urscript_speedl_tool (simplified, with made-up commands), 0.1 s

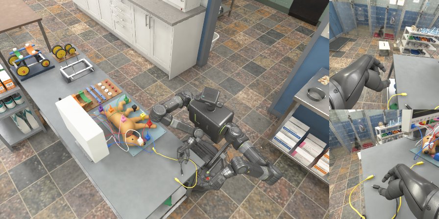R 188 1384 711, 5 71 -71, -100 0 -8, 9, tips 14 29 125, 15 64 125, 6 43 74, -10 40 66, -22 39 59. L 259 1193 506, -60 74 30, 45 1 89, 15, tips 15 -26 124, 15 -68 126, 6 -43 74, -10 -40 66, -21 -39 59. Base. Camera 1446, 3 76 65, 100 -5 0

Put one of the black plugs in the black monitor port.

right: speedl(in_tool([-0.016, -0.003, 0.038, 0.00, 0.00, 0.00]), a=5)
right: rq_move(230)
right: set_thumb([0.000, 0.000, 0.000])
right: set_index([0.000, 0.000, 0.000])
right: set_middle([0.000, 0.000, 0.000])
right: set_ring([0.000, 0.000, 0.000])
right: set_little([0.000, 0.000, 0.000])
left: speedl(in_tool([0.003, -0.001, 0.002, 0.00, 0.00, 0.00]), a=5)
left: rq_move(215)
left: set_thumb([0.000, 0.000, 0.000])
left: set_index([0.000, 0.000, 0.000])
left: set_middle([0.000, 0.000, 0.000])
left: set_ring([0.000, 0.000, 0.000])
left: set_little([0.000, 0.000, 0.000])
set_base([0.000, 0.000, 0.00])
